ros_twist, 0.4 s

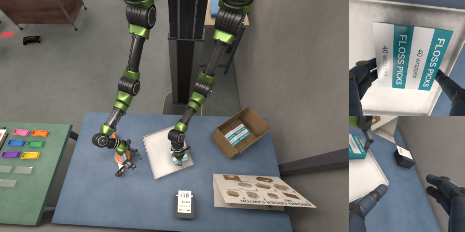R 750 -206 967, 55 76 -36, 70 -17 70, 68, tips 0 -44 146, 12 42 147, -12 42 147. L 666 17 814, 6 -11 -99, 89 46 0, 91, tips 0 54 146, 12 -54 146, -12 -55 147. Base. Camera 863 56 1910, -41 -8 -91, -12 99 -3

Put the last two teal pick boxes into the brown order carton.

right_twist: {linear: {x: 0.000, y: 0.000, z: 0.000}, angular: {x: 0.00, y: 0.00, z: 0.00}}
right_gripper: {position: 0.069}
right_thumb: {thumb_x: 0.000, thumb_y: 0.000, thumb_z: 0.000}
right_index: {index_x: 0.000, index_y: 0.000, index_z: 0.000}
right_middle: {middle_x: 0.000, middle_y: 0.000, middle_z: 0.000}
left_twist: {linear: {x: 0.000, y: 0.000, z: 0.000}, angular: {x: 0.00, y: 0.00, z: 0.00}}
left_gripper: {position: 0.070}
left_thumb: {thumb_x: 0.000, thumb_y: -0.044, thumb_z: -0.001}
left_index: {index_x: 0.000, index_y: 0.044, index_z: 0.001}
left_middle: {middle_x: 0.000, middle_y: 0.044, middle_z: 0.000}
cmd_vel: {linear: {x: 0.000, y: 0.000}, angular: {z: 0.000}}
